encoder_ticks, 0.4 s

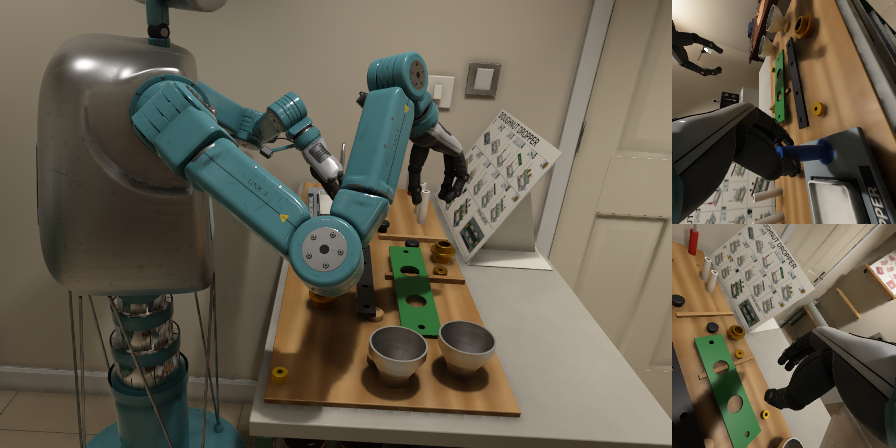R joints 51 49 -9 123 56 -110 29, 469 -322 224, -1 -1 -100, 100 8 -1, 42, tips 15 18 124, 21 75 125, 4 75 125. L joints 62 21 -67 124 34 -82 0, 433 -15 101, 46 12 -88, -23 97 2, 17, tips 16 -29 124, 22 -61 125, 4 -60 125. Torso joints 299. Base. Camera -11 -1029 532, 36 84 -41, 93 -37 7
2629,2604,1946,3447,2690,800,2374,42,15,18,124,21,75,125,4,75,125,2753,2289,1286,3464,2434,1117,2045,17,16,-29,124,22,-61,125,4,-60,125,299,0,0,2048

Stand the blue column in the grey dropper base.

2630,2604,1945,3446,2689,800,2374,42,15,18,124,21,75,125,4,76,125,2825,2392,1292,3326,2943,1341,1406,2,15,-47,119,21,-50,121,5,-51,121,299,0,0,2048
